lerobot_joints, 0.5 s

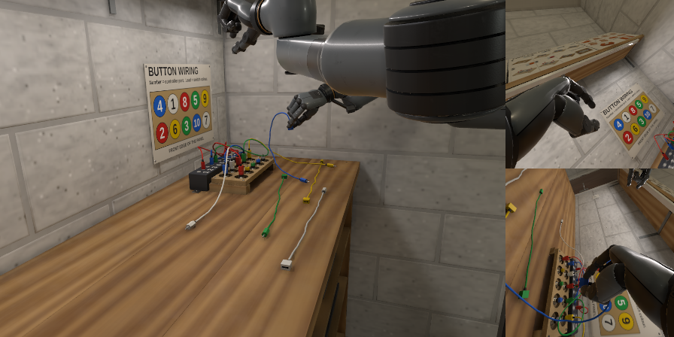R joints 2 91 -30 114 -7 12 39, 552 -282 1051, 66 5 -75, 28 91 30, 4, tips 18 32 123, 25 60 125, 6 45 63, -14 43 56. L joints 16 78 -19 138 -4 -24 82, 542 120 1290, 70 -42 -58, -49 30 -82, 12, tips 16 -27 124, 25 -66 125, 6 -44 75, -13 -40 67. Torso joints 743. Base. Camera 152 840 1226, 42 -87 -27, -90 -43 -2
{"right_j1.pos": 1.9, "right_j2.pos": 91.4, "right_j3.pos": -30.5, "right_j4.pos": 114.3, "right_j5.pos": -6.7, "right_j6.pos": 12.0, "right_j7.pos": 39.3, "right_grip.pos": 4, "right_thumb_x.pos": 17.7, "right_thumb_y.pos": 31.7, "right_thumb_z.pos": 123.2, "right_index_x.pos": 24.6, "right_index_y.pos": 59.8, "right_index_z.pos": 125.1, "right_middle_x.pos": 5.6, "right_middle_y.pos": 45.2, "right_middle_z.pos": 63.4, "right_ring_x.pos": -13.5, "right_ring_y.pos": 42.6, "right_ring_z.pos": 56.3, "left_j1.pos": 15.5, "left_j2.pos": 78.4, "left_j3.pos": -19.5, "left_j4.pos": 137.6, "left_j5.pos": -4.2, "left_j6.pos": -24.5, "left_j7.pos": 82.1, "left_grip.pos": 12, "left_thumb_x.pos": 16.4, "left_thumb_y.pos": -26.6, "left_thumb_z.pos": 123.8, "left_index_x.pos": 25.3, "left_index_y.pos": -66.3, "left_index_z.pos": 124.7, "left_middle_x.pos": 5.6, "left_middle_y.pos": -43.8, "left_middle_z.pos": 74.9, "left_ring_x.pos": -13.1, "left_ring_y.pos": -40.4, "left_ring_z.pos": 66.8, "t1.pos": 743.2, "forward.pos": 0.0, "left.pos": 0.0, "turn_left.pos": 0.0}

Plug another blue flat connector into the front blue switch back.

{"right_j1.pos": 16.4, "right_j2.pos": 71.7, "right_j3.pos": -43.6, "right_j4.pos": 92.2, "right_j5.pos": -17.1, "right_j6.pos": 20.0, "right_j7.pos": 26.0, "right_grip.pos": 0, "right_thumb_x.pos": 21.2, "right_thumb_y.pos": 53.9, "right_thumb_z.pos": 115.1, "right_index_x.pos": 22.6, "right_index_y.pos": 37.7, "right_index_z.pos": 115.0, "right_middle_x.pos": 5.6, "right_middle_y.pos": 45.2, "right_middle_z.pos": 63.4, "right_ring_x.pos": -13.4, "right_ring_y.pos": 42.6, "right_ring_z.pos": 56.2, "left_j1.pos": 15.5, "left_j2.pos": 78.4, "left_j3.pos": -19.5, "left_j4.pos": 137.5, "left_j5.pos": -4.2, "left_j6.pos": -24.4, "left_j7.pos": 82.1, "left_grip.pos": 13, "left_thumb_x.pos": 16.5, "left_thumb_y.pos": -26.6, "left_thumb_z.pos": 123.9, "left_index_x.pos": 25.5, "left_index_y.pos": -66.3, "left_index_z.pos": 124.7, "left_middle_x.pos": 5.6, "left_middle_y.pos": -43.7, "left_middle_z.pos": 75.5, "left_ring_x.pos": -13.2, "left_ring_y.pos": -40.6, "left_ring_z.pos": 66.9, "t1.pos": 743.3, "forward.pos": 0.1, "left.pos": 0.0, "turn_left.pos": 0.0}
